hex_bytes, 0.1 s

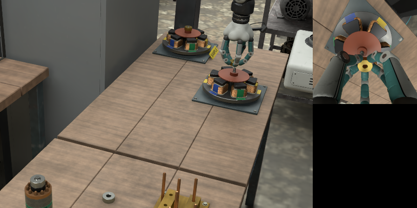R 328 705 1672, 0 100 -1, -58 -1 -82, 27, tips 0 -21 146, 21 -7 145, 13 18 146, -13 17 146, -20 -6 146. Base. Camera 1707, 3 47 88, 100 -6 0

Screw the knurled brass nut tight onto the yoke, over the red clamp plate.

8047D381F7FF8087F3EC6800800800800800800800800800800800800800800800800800800
